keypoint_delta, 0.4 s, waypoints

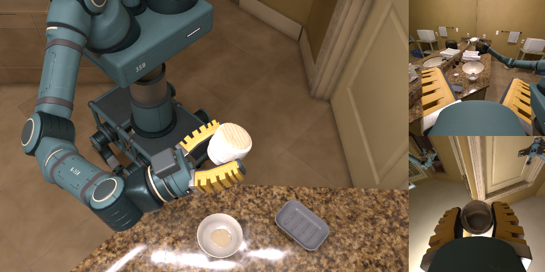R 43 478 305, 88 -37 30, -32 1 95, 49. L 307 420 741, -55 7 -83, -83 11 55, 87. Camera 890, 1 82 57, 100 -2 0

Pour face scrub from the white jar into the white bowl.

R501684500496499507503498489 L501501498495500504503499499
